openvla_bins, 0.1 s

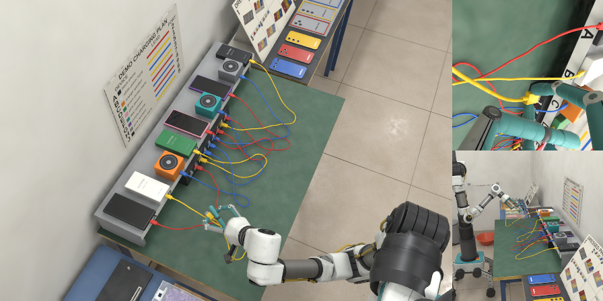R -43 214 1363, -49 -11 87, -44 -83 -35, 41, tips 0 53 154, 14 3 200, -10 8 200. Base. Camera 1385, -1 -55 -83

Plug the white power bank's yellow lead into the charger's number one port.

134 114 137 128 123 118 38 128 128 128 128 128 128 128 128 128 128 128 128
